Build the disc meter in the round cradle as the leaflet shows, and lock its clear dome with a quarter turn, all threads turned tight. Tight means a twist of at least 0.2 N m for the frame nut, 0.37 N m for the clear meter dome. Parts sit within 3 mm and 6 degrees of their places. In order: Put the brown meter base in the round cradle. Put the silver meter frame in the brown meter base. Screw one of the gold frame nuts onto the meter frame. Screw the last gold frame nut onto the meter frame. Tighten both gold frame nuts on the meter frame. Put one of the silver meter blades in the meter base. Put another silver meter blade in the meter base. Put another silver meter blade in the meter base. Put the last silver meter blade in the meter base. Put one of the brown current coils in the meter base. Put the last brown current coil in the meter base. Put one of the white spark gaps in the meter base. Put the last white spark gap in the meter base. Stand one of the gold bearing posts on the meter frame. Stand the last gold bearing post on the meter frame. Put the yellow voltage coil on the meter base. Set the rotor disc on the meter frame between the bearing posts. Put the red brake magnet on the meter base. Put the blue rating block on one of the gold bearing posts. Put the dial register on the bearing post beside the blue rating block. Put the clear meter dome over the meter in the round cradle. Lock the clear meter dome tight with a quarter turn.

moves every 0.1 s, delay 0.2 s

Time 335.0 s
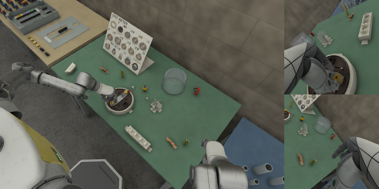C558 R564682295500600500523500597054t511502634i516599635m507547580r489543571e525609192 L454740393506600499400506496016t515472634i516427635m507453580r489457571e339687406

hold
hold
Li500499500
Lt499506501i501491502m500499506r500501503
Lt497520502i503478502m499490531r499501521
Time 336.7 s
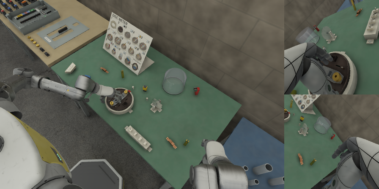C558 R564682295500600500523500597054t511502634i516599635m507547580r489543571e525609192 L454741393506600501401506488086t510499634i525396636m507398635r489396631e338693402

L499500500t502490500i500510500m500511500r500511500
L499500500t502490500i500511500m500511500r500511500
Lt502490500i500511500m500511500r500511500
Lt501491500i500511500m500511500r500511500
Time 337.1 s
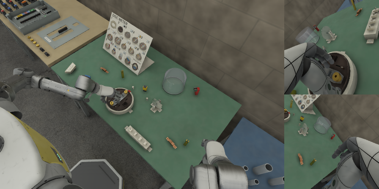C558 R564682295500600500523500597054t511502634i516599635m507547580r489543571e525609192 L454741393506600501401506488059t513486634i525409635m506412635r489410631e338693402

L499501500t501491500i500511500m500511500r500511500
Lt501492500i500511500m500505500r500505500
Lt500498500i500505500m500504500r500505500
Lt500498500i500504500m500501500r500503500
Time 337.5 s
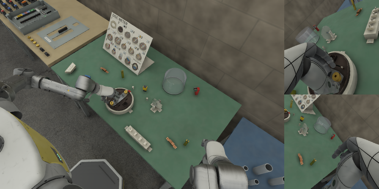C558 R564682295500600500523500597054t511502634i516599635m507547580r489543571e525609192 L454741393506600501401506488034t514475634i525423635m506426635r489424631e338693402

L498500499i500501500
Lt500501500
L499500500t500501500
L499500500t500496499i500502499m500502499
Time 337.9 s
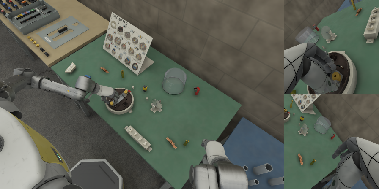C558 R564682295500600500523500597054t511502634i516599635m507547580r489543571e525609192 L454742393506600501401506488028t515472634i525428635m506428635r489427631e338693402

Lt500499500i500501500m500501500
L499500500t500499500
L499500500t500496499i500502500m500501500
Lt500499500i500499500m500499500
Li500499500
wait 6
L499499500
hold
hold
L499500500t500499500i500501500m500501500r500502500
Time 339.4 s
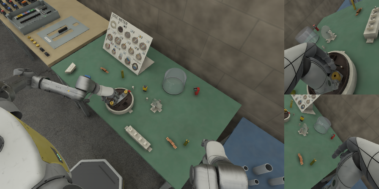C558 R564682295500600500523500597054t511502634i516599635m507547580r489543571e525609192 L454742393506600501401506488026t515470634i525429635m506428635r489427631e338693402

Lt501496500i500504500m500505500r500505500
L499501500
Li500504500m500505500r500505500
Lt500502500i500504500m500505500r500505500
L499499500i500504500m500505500r500505500
Li500505500m500505500r500505500
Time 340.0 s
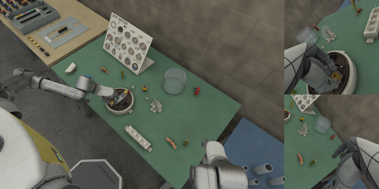C558 R564682295500600500523500597054t511502634i516599635m507547580r489543571e525609192 L454742393506600501401506488019t516468634i525433635m506434635r489433631e338693402

Li500499500m500505500r500505500
Lt500499500i500501500m500501500r500505500
Lt502483496i499509497m500504498
Lt503470490i498517494m500507496
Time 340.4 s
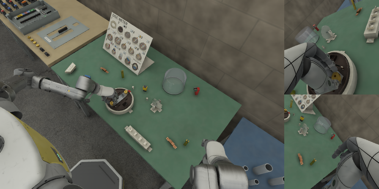C558 R564682295499600500523500597054t511502634i516599635m507547580r489543571e526609192 L454742393506600501401506488017t515470634i525435636m506439636r489440631e339693402

Lt502475491i498514494
Lt501484495i498508497m500505498
Lt501487495i498507497m499505497
Lt501486494i498508497
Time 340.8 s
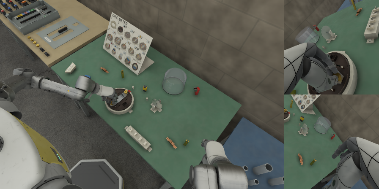C558 R564682295500600500523500597054t511502634i516599635m507547580r489543571e525609192 L454742393506600501401506488004t517460632i525441634m507439635r489442631e338693402

L499504500t501484494
L499505500t501483493i498509496m500505497
L498507500t501482493i498509496m500505497
L499508500t501481492i498510495m500506497
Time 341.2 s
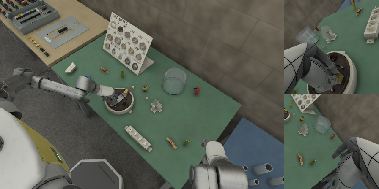C558 R564682295500600500523500597054t511502634i516599635m507547580r489543571e526610192 L454742393506600501401506488004t517461632i524441634m506440634r489442631e338693402

L499510500t501480492i499511495
L499511500t502479491
L499513500t502478491i498512495m500507497
L499514500t502477490
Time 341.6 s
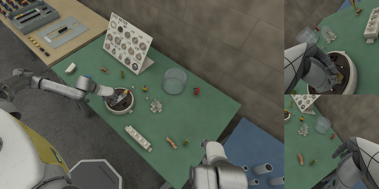C558 R564682295500600500523500597054t511502634i516599635m507547580r489543571e526610192 L454742393506600501401507489004t517460632i525441634m506440634r489442631e339693402

Lt502476490i497513495
Lt502475489i498514494m500507496
Lt502474488m500508496
Lt503473487i497514493
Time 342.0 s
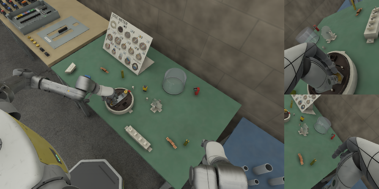C558 R564682295500600500523500597054t511502634i516599635m507547580r489543571e526610193 L454742393507600501401507489004t517460632i524441634m506440634r489442631e339693402

L498514499500501500500t503473487i496514493
L498514499500508500500t503472486i496515493
L499514500499515501500t503471486i497517493m500508496
L499514500499519501500t503470485i498517492
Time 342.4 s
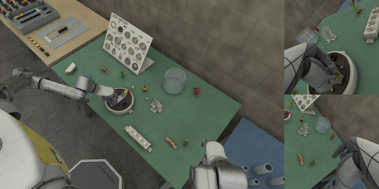C558 R564682295500600500523500597054t511502634i516599635m507547580r489543571e526610193 L454742393507600502401507491003t517460632i524441633m506441634r489442631e339693402

L499514500500520501500t503469485i498518492
L499514500500519501500t504468484m500508496
L498514499500519501500t504467483m500507496
L498514497499519500500t504467483i492515493
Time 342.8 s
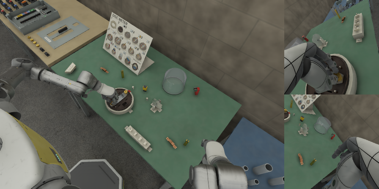C558 R564682295500600500523500597054t511502634i516599635m507547580r489543571e526610193 L454742394507600500402507518000t517460632i529443633m506446632r489442631e340682410

L497513497499519500500t504467483m500501500
L498513497500514501500t504468483
L498513499500509501500t504468483i494517492
L498514499500507501500t504468483
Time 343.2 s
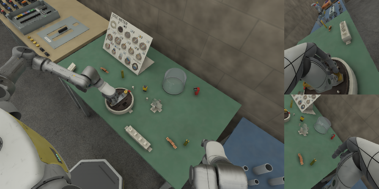C558 R564682295500600500523500597054t511502634i516599635m507547580r489543571e526610192 L455742393507600497411507544000t517459632i527442633m506449630r489442631e346669418

L498513499500506501500t504468483
L497513498500507501500t504468483i492515493
L497513497500508501500t504468483
L497514497501512501500t504468483
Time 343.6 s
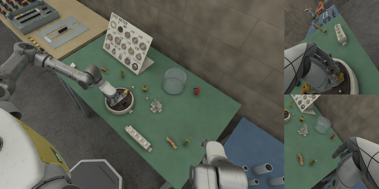C558 R564682295500600500523500597054t511502634i516599635m507547580r489543571e526610192 L455742394506600496416507553000t517459631i531443633m506449630r489442631e350665420

L497514499501516501500t504468483i493517492
L497514500500519501500t504468483
L498514500500520500500t504468483
L498514500501520500500t504468483
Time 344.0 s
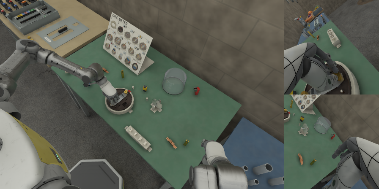C558 R564682295500600500523500597054t511502634i516599635m507547580r489543571e526610192 L455742393505600495428507569000t517459631i527441633m506449630r489442631e354661422

L498514500501519500500t504468483
L498514500501519501500t504468483
L498514500501520501500t504468483
L498514500501520500500t504468483
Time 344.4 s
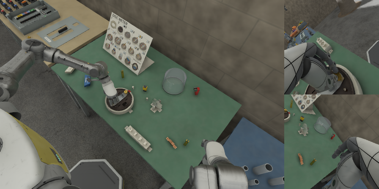C558 R564682295500600500523500597054t511502634i516599635m507547580r489543571e526610192 L455742393504600493450508586000t517459631i527441634m506449630r489442631e362661423

L498514500501520500500t503468483
L497514501502520500500t503468483e522505497
L497514501501520500500t503468483e522504497
L498514501501519500500t503468483
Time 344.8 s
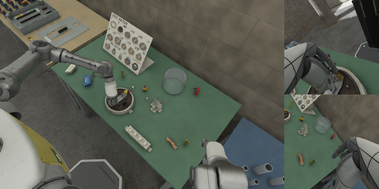C558 R564682295500600500523500597054t511502634i516599635m507547580r489543571e526610192 L455742392501600493477507597000t517459631i527441634m506449630r489442631e370663423

L498514501501519499500t503469483i495519491
L497514501501520499500t503469483
L497513501502519499500t503469483
L499500501500500500500t503469484i491516493
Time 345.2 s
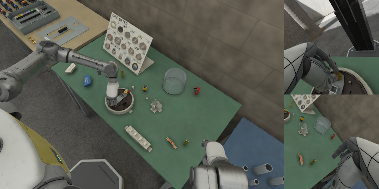C558 R564682295500600500523500597054t511502634i516599635m507547580r489543571e526610192 L455742392500600492506508600000t517458631i530441633m506449630r489442631e379662422

Lt503470484
Lt503471484i490517492
Lt503472484i491520490
Lt503472484
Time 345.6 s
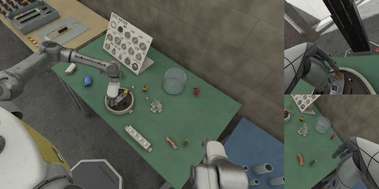C558 R564682296500600500523500597054t511502634i516599635m507547580r489543571e526610192 L455742393499600491510509599000t518455631i529439635m506449630r489442631e381663422

Lt502477487i499523489
Lt500485491
Lt500485492i504521491
Lt497516508i507494502m501493505r500502500
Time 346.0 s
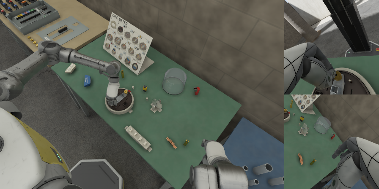C558 R564682295500600500523500597054t511502634i516599635m507547580r489543571e525609192 L455742392499600492510508599000t520445626i517439634m505450630r489442631e381663422

L498499500t497513507i507493502m500496505
L498500500500500500500r500502500
Lt499506503
L498501500i501499500
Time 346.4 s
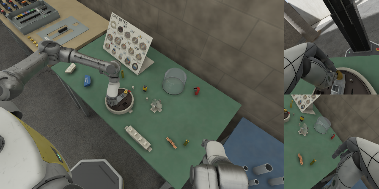C558 R564682295500600500523500597054t511502634i516599635m507547580r489543571e525609192 L456741392499600492510508599000t518453631i524434636m506445635r489444631e381662422

hold
Lt498514502i500502500m500490500r500491500
Lt497520502i500499500m500487501r500491499
Lt496526502i500495500m501485500r500488500
Lt495529502i500491500m501487500r500486500
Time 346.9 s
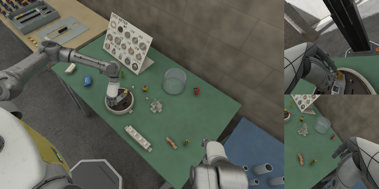C558 R564682295500600500523500597054t511502634i516599635m507547580r489543571e525609192 L456741392499600492510508599000t518454632i525432636m505444635r489443631e381662422

Lt498513501i500491500m501489500r500488501
Lt500501500r500491500
Lt501494500
hold
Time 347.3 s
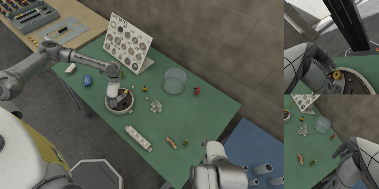C558 R564682295500600500523500597054t511502634i516599635m507547580r489543571e525609192 L455742393499600492510508599042t513482634i525424636m506426635r489426631e381663422

L499495500
L499488500
L499485500500494500500t501497500i500505500m500504500r500503500
L498487500500484500500t501495500i500506500m500505500r500505500
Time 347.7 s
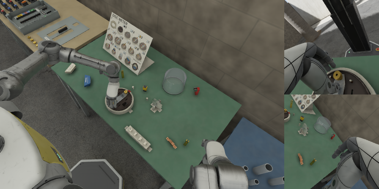C558 R564682295500600500523500597054t511502634i516599635m507547580r489543571e525609192 L455741392499600492510508599039t514477634i525422636m507422635r489422631e381662422

L497490501500474499500m500505500
L497492500500468499500t500499500m500501499r500503500e465493504
L497496500500465500500t500494499i499505499m500502499e466492503
L497501501501464500500t500500501i500501499m500501500
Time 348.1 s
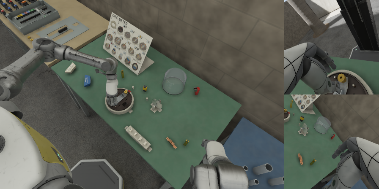C558 R565682295499600500523500597054t511502634i516599635m507547580r489543571e525609192 L456736393501600493488507599029t515472634i525427636m506427635r489426631e373660423

L497505501501464500500t500499500i500501499m500500501
L497505500501464499500t500493498i500503499m500502500
L497506499500463499500t500499500i500499501m500501500
L497506498500464499500i500498501m500500499
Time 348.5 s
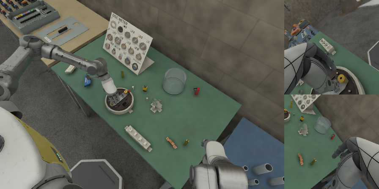C558 R564682295499600500523500597054t511502634i516599635m507547580r489543571e525609192 L455736393503600495440506580026t515471634i525430635m506428635r489427631e359656424

L498506498500465499500t499504501m500499500e470543480
L499506498501464499500e472556472
L499507499501464499500e479558468
L499507500501466499500e487554467
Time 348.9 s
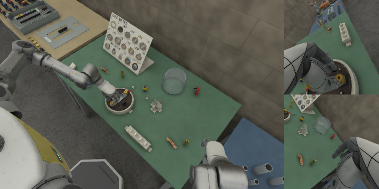C558 R564682295499600500523500597054t511502634i516599635m507547580r489543571e525609192 L455738393504600497408505538025t515470634i525429636m506429635r489427631e346665420

L499506500501474499500e494541474
L499503500502487499500
hold
hold
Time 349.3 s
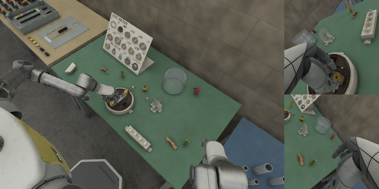C558 R564682295500600500523500597054t511502634i516599635m507547580r489543571e525609192 L455741393505600500400505492026t515470634i525428636m506428635r489427631e340686407

L498500500500500500500
L497501500
L496502499
L497503499
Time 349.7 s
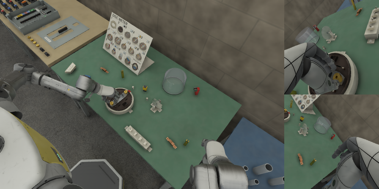C558 R564682295500600500523500597054t511502634i516599635m507547580r489543571e525610192 L455741393506600501401506489026t515470634i525428636m506428635r489427631e340688406

L498502499
hold
hold
L499500500t500498500i500502500m500501500r500501500
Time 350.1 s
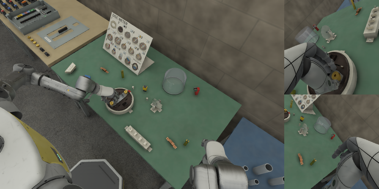C558 R564682295500600500523500597054t511502634i516599635m507547580r489543571e525610192 L454742393506600501401506489026t515470634i525428636m506428635r489427631e339689405

Lt501495500i500506500m500505500r500505500
hold
Lt501496500i500506500m500505500r500505500
Lt500501500m500505500r500505500
Li500501499m500505500r500505500
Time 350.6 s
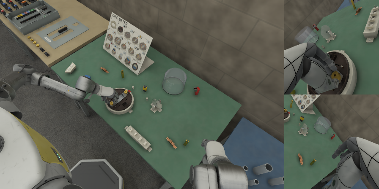C558 R564682295500600500523500597054t511502634i516599635m507547580r489543571e525610192 L454742393506600501401506489019t516468634i525433636m506433635r489432631e339689405

Lm500505500r500505500
Lm500505500r500505500
Lt500498500i500501500m500500499r500504500
L498500499t501485496i499508498m500503498
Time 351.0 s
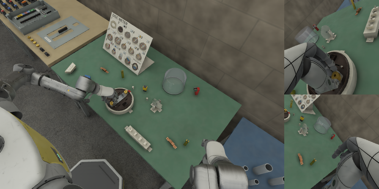C558 R564682295500600500523500597054t511502634i516599635m507547580r489543571e525610192 L454742393506600501401506489017t515469634i525434635m506438635r489438631e339689405

Lt503474491i498514495m500506496
Lt503469487i497518493m499509496
Lt503472489
L499502500499500500500t502480492i499512496m500507497
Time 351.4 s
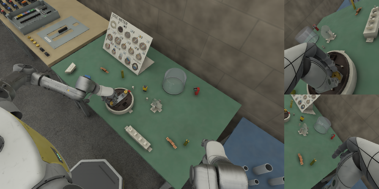C558 R564682295500600500523500597054t511502634i516599635m507547580r489543571e525610192 L454742393506600501401506489009t517462633i525437635m507439635r489441631e339689405

L499503500t502479491i499512495
L499504500t502478490i499513495
L499506499t502477489i498513494m499507496
L499507499t502476489
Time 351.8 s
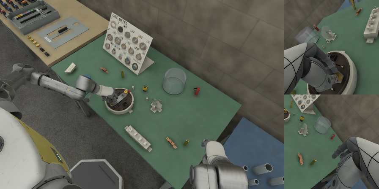C558 R564682295500600500523500597054t511502634i516599635m507547580r489543571e526610192 L454742393506600501401506489003t517459632i524440634m507440635r489441631e339688406

L499509499t502475488i498514494m499508496
L499510499t502474488
L499512499t503473487i497515493
L499513499t503472486
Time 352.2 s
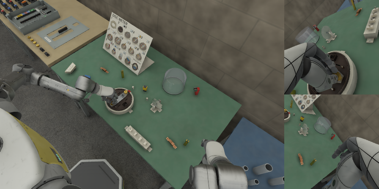C558 R564682295500600500523500597054t511502634i516599635m507547580r489543571e526610192 L454742393506600501401506489003t517459632i525440634m506441634r489441631e339688406

L499515499t503471486i497516493m501507497
Lt503471485i497517492
Lt503470484i497518492m501507496
Lt503469484
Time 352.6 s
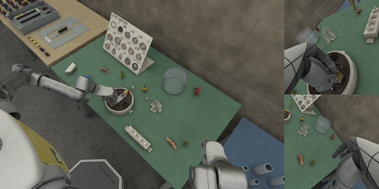C558 R564682295500600500523500597054t511502634i516599635m507547580r489543571e526610193 L454742393507600501401507489002t517458632i525439634m505442633r489441631e339688406

Lt504468483i497519491m500508496
L499515499500501501500t504467482
L499515499500507501500t504467482
L499515498500515501500t504467482
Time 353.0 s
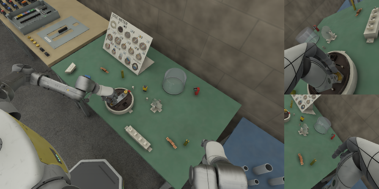C558 R564682295500600500523500597054t511502634i516599635m507547580r489543571e526610193 L454742393507600501401507489002t517458632i525439634m506442633r489441631e339688406

L499515498499519501500t504467482
L499515499499519501500t504467482
L499515499500519501500t504467482
L498515499500519501500t504467482
